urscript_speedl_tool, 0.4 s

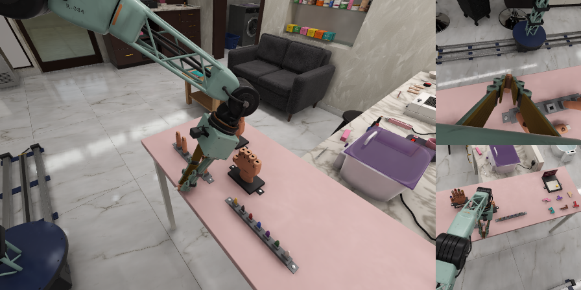R -88 541 431, -46 87 -17, -35 0 94, 18. Camera 1395, 2 65 76, 100 -3 0

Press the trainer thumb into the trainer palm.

speedl(in_tool([0.038, 0.024, -0.035, 0.18, -0.47, -0.06]), a=5)
rq_move(242)
